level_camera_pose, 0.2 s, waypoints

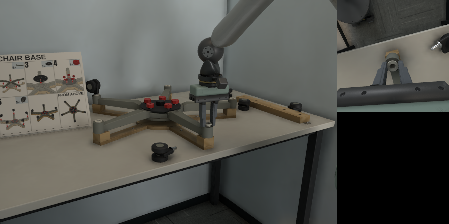R 127 339 970, 0 100 0, -93 0 -36, 24. Camera 427, 0 30 95, 100 -1 0
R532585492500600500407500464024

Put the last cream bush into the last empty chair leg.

R532585492500600500407500464045
